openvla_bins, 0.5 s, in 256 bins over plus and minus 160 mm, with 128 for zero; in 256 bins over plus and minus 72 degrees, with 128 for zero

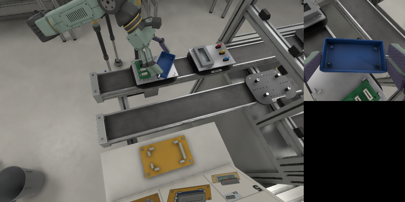R 38 -146 566, 60 59 54, -36 80 -48, 103. Base. Camera 568, 4 -43 -90

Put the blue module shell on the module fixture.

126 133 124 128 133 139 193 128 128 128
